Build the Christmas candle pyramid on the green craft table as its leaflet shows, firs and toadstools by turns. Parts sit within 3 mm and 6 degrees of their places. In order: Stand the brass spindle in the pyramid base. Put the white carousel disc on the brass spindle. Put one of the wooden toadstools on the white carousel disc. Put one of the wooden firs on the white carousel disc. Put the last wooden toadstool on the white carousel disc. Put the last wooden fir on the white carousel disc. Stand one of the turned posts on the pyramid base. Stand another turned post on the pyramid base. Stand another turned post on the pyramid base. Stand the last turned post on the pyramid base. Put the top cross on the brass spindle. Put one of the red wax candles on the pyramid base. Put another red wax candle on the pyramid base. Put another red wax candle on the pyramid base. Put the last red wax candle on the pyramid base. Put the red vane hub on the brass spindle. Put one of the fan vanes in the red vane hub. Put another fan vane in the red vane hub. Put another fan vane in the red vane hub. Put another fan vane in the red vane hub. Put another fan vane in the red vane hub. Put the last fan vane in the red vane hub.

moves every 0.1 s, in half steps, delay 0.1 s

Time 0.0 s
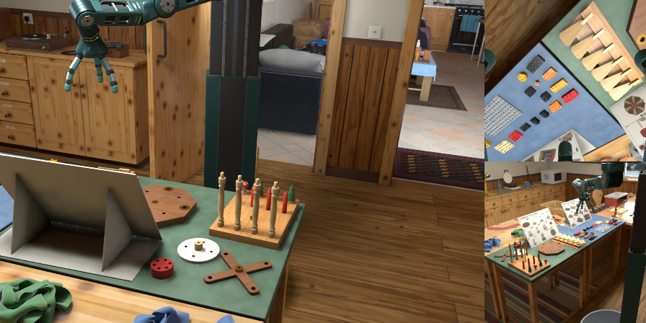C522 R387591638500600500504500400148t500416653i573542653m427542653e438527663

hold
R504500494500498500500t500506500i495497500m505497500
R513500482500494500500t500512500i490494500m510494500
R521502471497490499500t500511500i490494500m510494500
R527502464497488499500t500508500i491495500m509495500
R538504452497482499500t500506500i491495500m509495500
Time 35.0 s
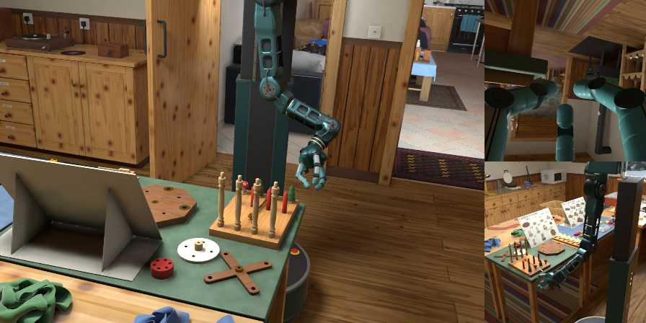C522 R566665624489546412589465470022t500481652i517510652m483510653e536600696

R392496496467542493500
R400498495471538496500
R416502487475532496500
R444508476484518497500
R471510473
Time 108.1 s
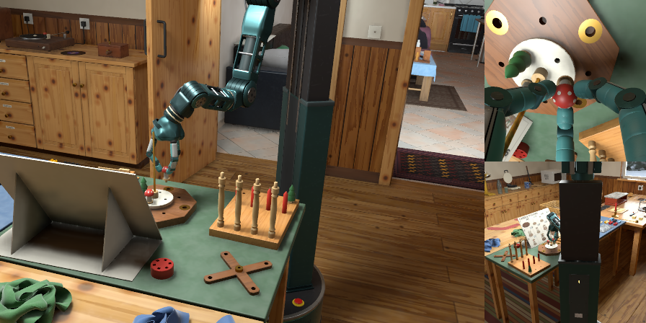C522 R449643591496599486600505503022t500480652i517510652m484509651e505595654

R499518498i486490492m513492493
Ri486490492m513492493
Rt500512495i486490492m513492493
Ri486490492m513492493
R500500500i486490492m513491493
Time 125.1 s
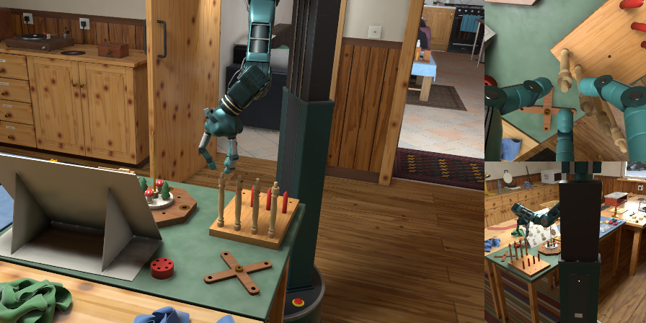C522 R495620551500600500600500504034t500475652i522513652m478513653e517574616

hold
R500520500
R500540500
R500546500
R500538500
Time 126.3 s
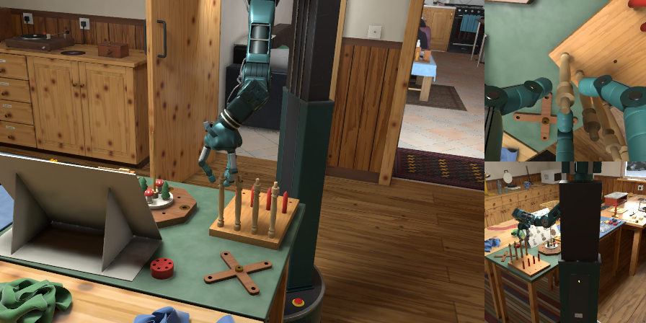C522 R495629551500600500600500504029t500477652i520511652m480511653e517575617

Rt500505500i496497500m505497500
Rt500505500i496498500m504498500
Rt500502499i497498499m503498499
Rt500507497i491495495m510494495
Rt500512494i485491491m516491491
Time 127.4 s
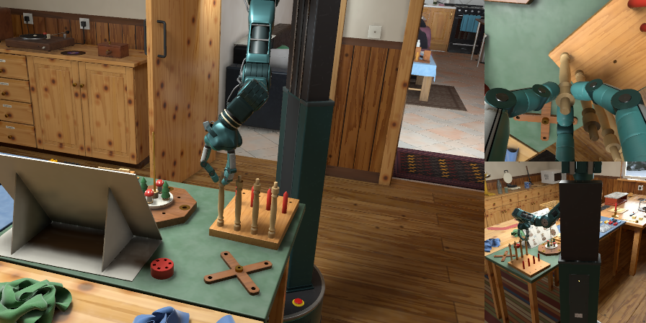C522 R495626550500600500600500504014t500484651i513508651m487507652e517574617

R482460504
R456466508
R432474513
R410480516
R399484521
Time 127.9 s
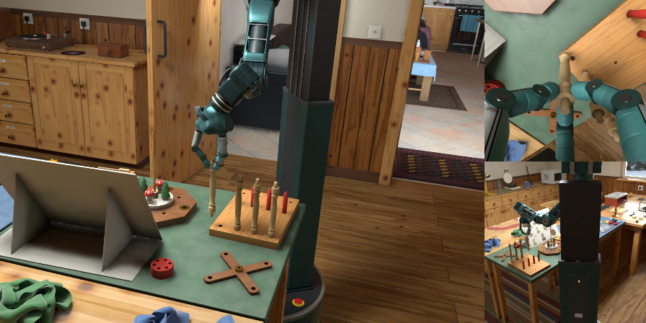C522 R485617552500600500600500504014t500484651i513508651m487507652e511574617

R393488523
R393488521
R394488520
R395490522
R396492524
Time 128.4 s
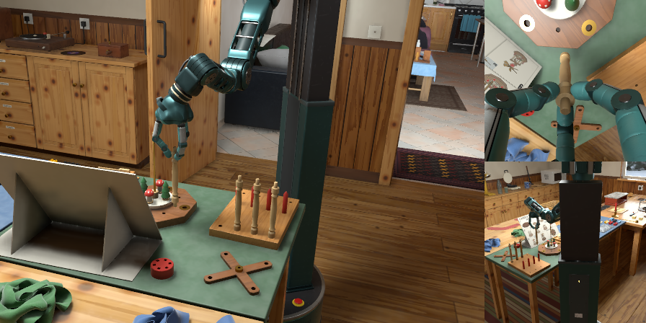C522 R457614558501600500600499504014t500484651i513508651m487507652e497571619

R395496528
R401504539
R409514549
R431526549
R452534543
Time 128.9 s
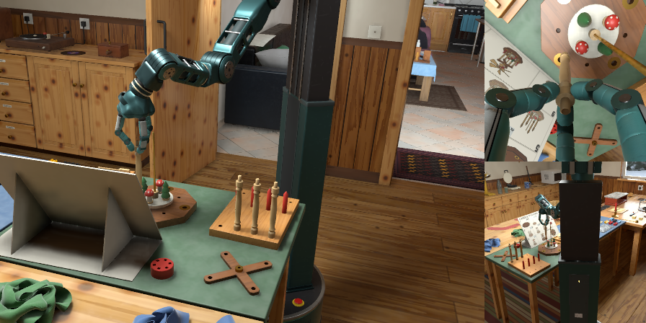C522 R431615568501600500600499504014t500484651i513508651m487507652e484569623

R476538528
R492532512
R498520501
hold
hold
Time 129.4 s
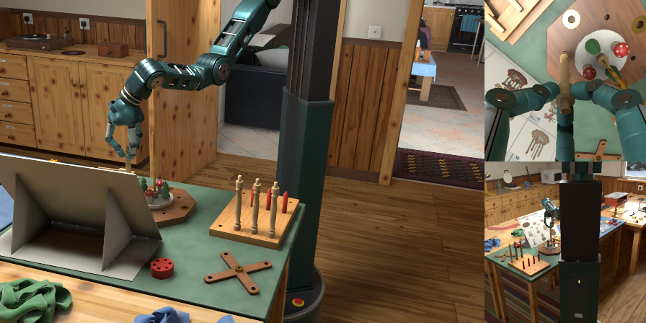C522 R427623573500600500600500504014t500484651i513508651m487507652e483571626

hold
Ri484489490m517489489
R502504499i484489490m517489489
R502508499i484489490m516489489
R500508500i484489490m516489489
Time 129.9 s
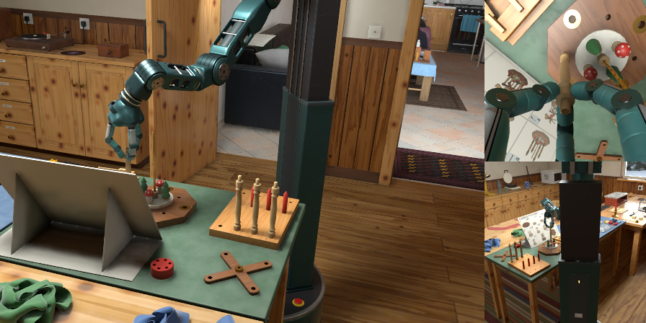C522 R427624572500600500600500504014t500484651i513508651m487507652e483571626

R500506500i484489490m516489489
R498506501i484489490m516489490
R500506500i484489490m516489490
R501508502i484489490m516489490
R501512502i484489490m516489490
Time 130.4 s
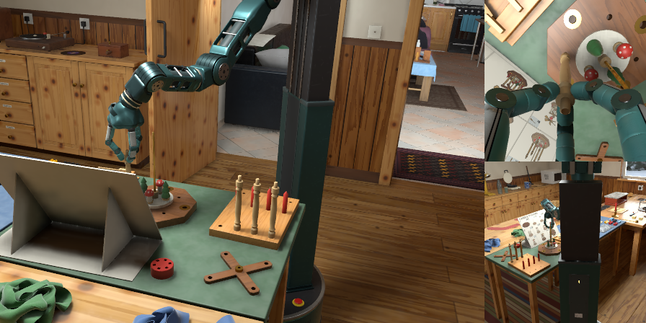C522 R427625572500600500600500504014t500484651i513508651m487507651e483571626

R500500500i484489490m516489490 B500500500
Ri484489491m516489490
Ri484489491m516489490
Ri484489490m516489490
Ri484489490m516489490
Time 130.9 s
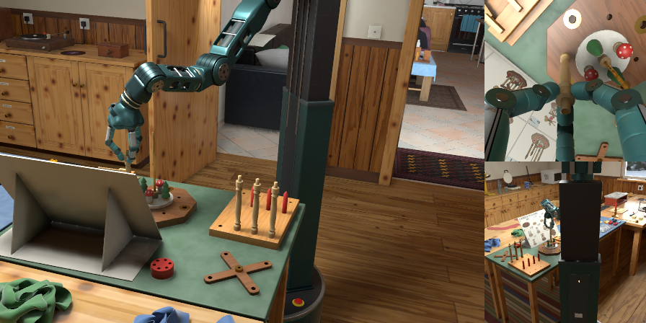C522 R427625572500600500600500504014t500484651i513508652m487507652e483571626

Ri484489490m516489490
Ri484488490m516489490
R500502500i484488490m516489490
R500504500i484488490m516489490
R501508502i484488490m516489490
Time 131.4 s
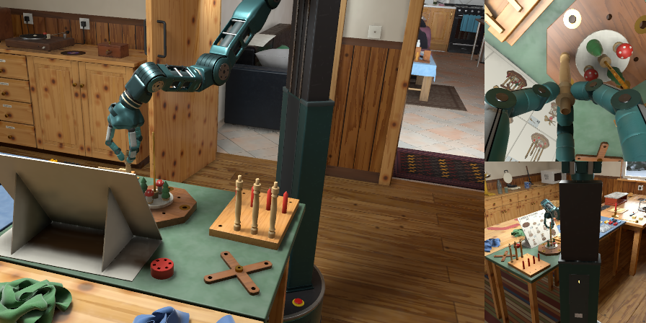C522 R427625572500600500600500504014t500484651i513508652m487507652e483571626

R501508502i484488490m516488490
R501510502i484488490m516488490
R500510500i484488490m516488490
R500510500i484488490m516488490
R500508500i484488490m516488490
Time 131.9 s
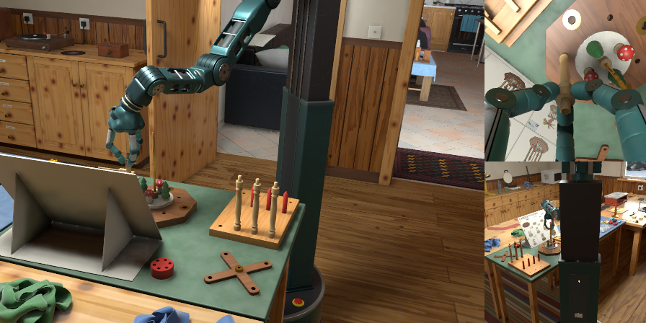C522 R427628573500600500600500504014t500484651i513508652m487507652e484571626

Ri484488490m516488490
R500502500i484488490m516488490
Ri484488490m516488490
Ri484488490m516488490
Rt500511495i487490492m514490492
Rt500505498i494495497m506496497
Rt500499500i501500500m499500500
hold
Rt500499500i501501500m499501500
Rt500498500i502501500m499501500
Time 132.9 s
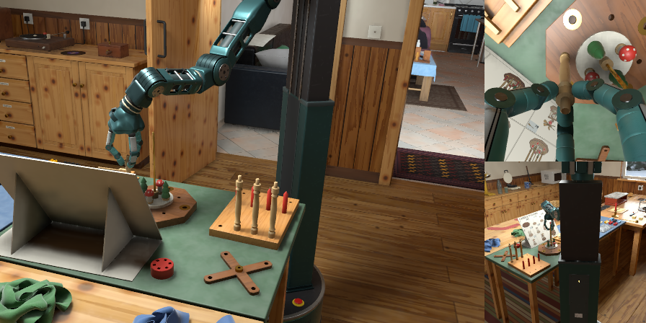C522 R427629573500600500600500504019t500482652i515509652m485509652e484571626

Rt500496500i504502500m496502500
Rt500494500i505503500m494503500
Rt500496500
hold
hold
hold
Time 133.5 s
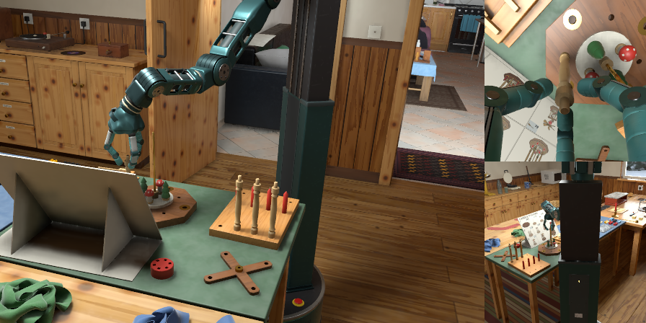C522 R427628573500600500600500504031t500476652i521512652m479512652e484571626

hold
R500498500
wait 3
R500480500t500498500i501501500m499501500
R500460500
R501450497
R506450493
R521452477
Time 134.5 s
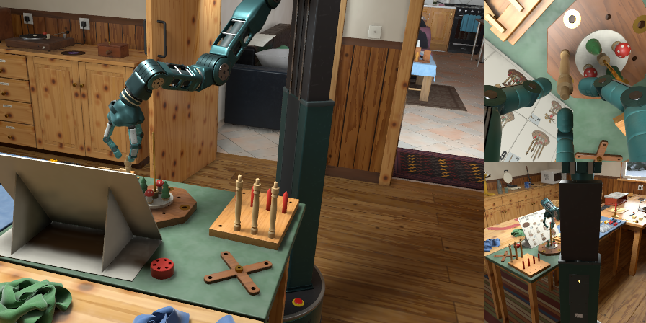C522 R427621572500600500600500504034t500475652i522513652m478513652e483571626

R540456459500498500500
R564464448
R583474448500498500500
R598486455
R604494465
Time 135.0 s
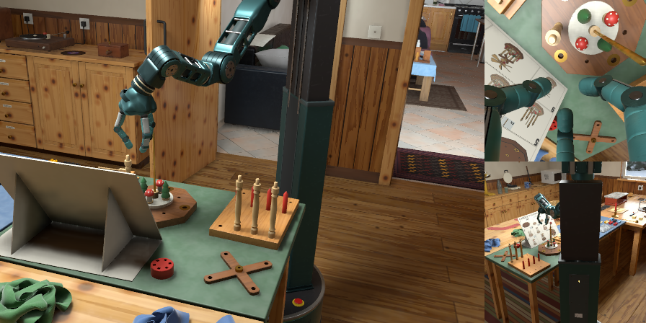C522 R442611561500600499600500505034t500474652i522513652m478513652e492569619

R606500475
R607504479
R607506479
R607506479
R607506477
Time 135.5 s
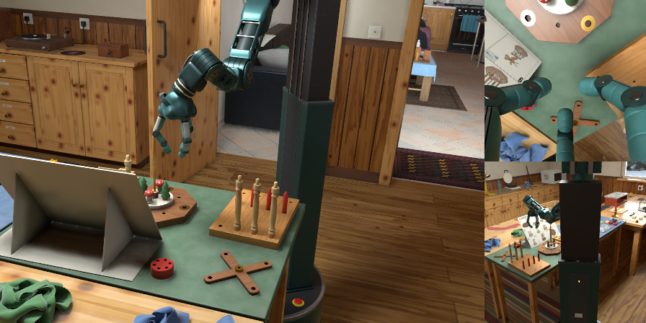C522 R470612555499600499600501505034t500474652i522513652m478513652e506572617

R607506477502502499500
R607508477
R605510478
R596516481
R580520485
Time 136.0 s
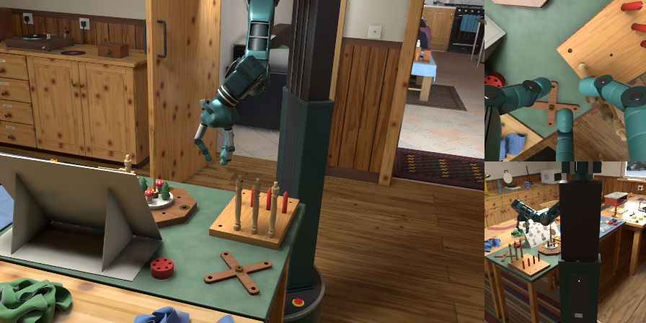C522 R498614549499600500600501504034t500474652i522513652m478513652e520571613

R552526489
R524526495
R506518500
hold
hold
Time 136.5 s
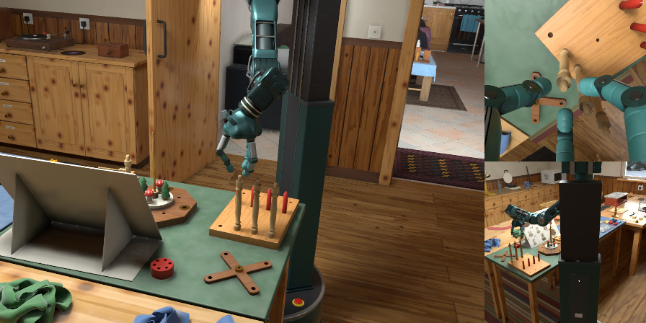C522 R507619547500600500600500504034t500474652i522513652m478513652e523570613

hold
R500520500
R499540498
R499546498500502500500
R499538498
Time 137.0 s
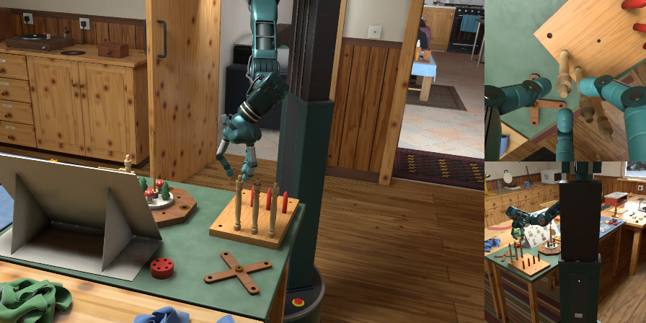C522 R507625547500600500600500504034t500475652i522513652m478513652e523570613

R500522500
R500508500
hold
hold
Rt500502500i498499500m502499500
Rt500507500i493496500m504498500
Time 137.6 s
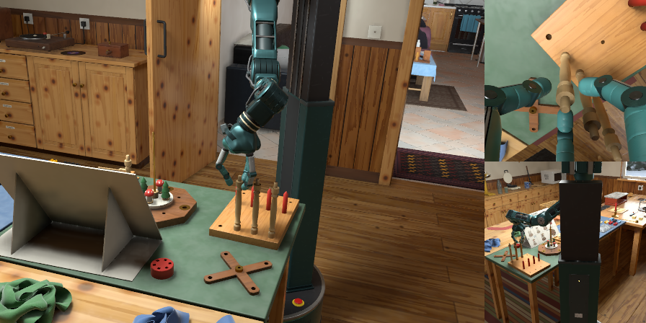C522 R507629546500600500600500503034t500475652i522513652m478513652e523570613

Rt500510500i492495500m504498500
Rt500504500i496498500m504497500
Rt500504500i497498500m504497500
Rm504497500
Rt500503499i495497498m504498498
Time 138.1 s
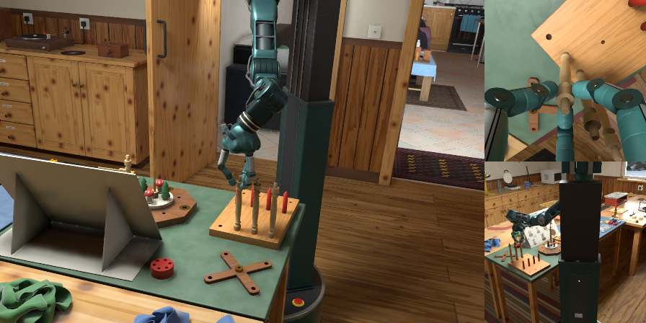C522 R507629546500600500600500503019t500483652i515509653m484509653e523570613

Rt500508496i488493494m511494494
Rt500513493i482490489m517490489
Rt500513493
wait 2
R500478500
R499458503
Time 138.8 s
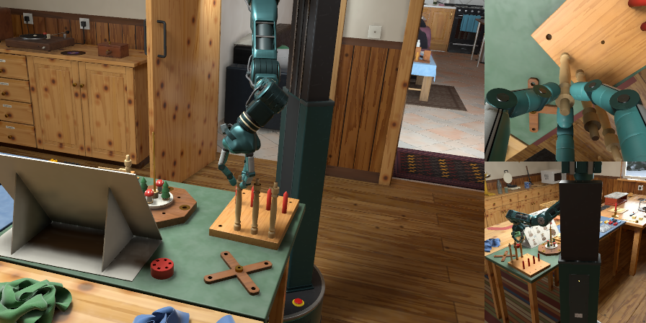C522 R507628546500600500600500503014t500485651i513507652m486508651e523570613

R493454509
R482462520500498500500
R460468541500496500500
R441474560500496500500
R428480576500496500500
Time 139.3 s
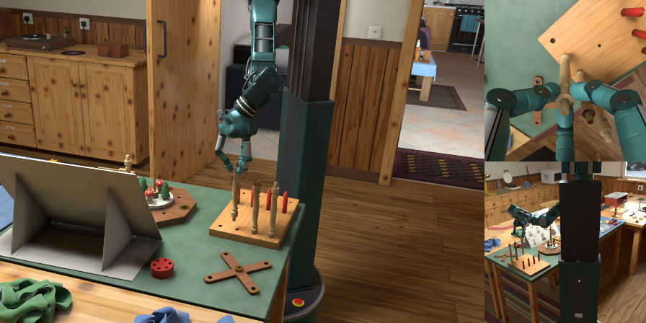C522 R501618552500600499600500505014t500485651i513507652m486508651e520577619

R421482581500494500500
R418486584502494499500
R417488582502494499500
R417488582500494500500
R417488582500494500500
